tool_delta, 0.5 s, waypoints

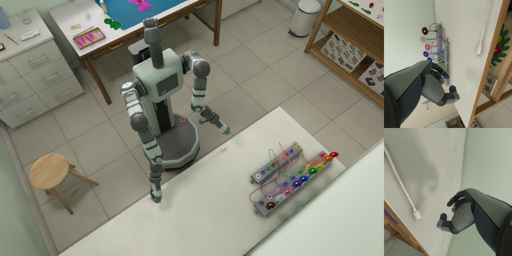R -262 1513 420, -52 76 -38, 58 -1 -81, 12, tips 14 22 91, 15 57 92, 5 37 63, -8 34 55. L 179 1446 828, 56 77 29, -45 -1 89, 13, tips 15 -22 91, 15 -57 92, 5 -37 62, -8 -34 55. Base. Camera 1570, -2 86 50, 100 3 0

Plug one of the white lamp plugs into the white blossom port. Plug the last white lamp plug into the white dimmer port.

R501501499500500500501t500500500i500500500m500500500r500500500 L500499501500500500501t500500500i500500500m500500499r500500500 B464475500
